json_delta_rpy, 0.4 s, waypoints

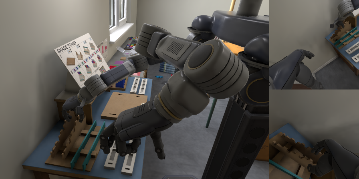R 649 -45 135, 0 -21 -98, 98 -20 4, 38, tips 15 20 124, 24 73 125, 6 74 125, -10 40 66, -22 40 59. L 401 329 346, 0 0 -100, -98 21 0, 96, tips 15 12 123, 23 -106 124, 6 -106 125, -10 -41 66, -21 -39 60. Base. Camera 425 604 644, -6 -88 -47, -100 4 5

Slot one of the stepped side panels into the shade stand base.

{"right": {"position": {"x": -0.2, "y": 1.0, "z": -18.7}, "rotation": {"roll": -0.2, "pitch": -0.1, "yaw": 0.3}, "grip": 0.26, "thumb": {"thumb_x": 0.0, "thumb_y": 5.3, "thumb_z": 0.0}, "index": {"index_x": 0.0, "index_y": -8.2, "index_z": 0.0}, "middle": {"middle_x": 0.0, "middle_y": -6.6, "middle_z": 0.0}, "ring": {"ring_x": -0.5, "ring_y": 0.0, "ring_z": -0.2}, "little": {"little_x": 0.6, "little_y": 0.0, "little_z": -0.2}}, "left": {"position": {"x": -0.1, "y": 0.1, "z": 0.0}, "thumb": {"thumb_x": 0.0, "thumb_y": -0.3, "thumb_z": 0.1}, "index": {"index_x": -0.6, "index_y": -0.1, "index_z": 0.0}, "middle": {"middle_x": -0.5, "middle_y": 0.0, "middle_z": 0.0}, "ring": {"ring_x": 0.0, "ring_y": -0.1, "ring_z": -0.1}, "little": {"little_x": 0.4, "little_y": 0.6, "little_z": 0.4}}, "base": {"forward": -0.2, "left": -0.1, "turn_left": 0.0}}
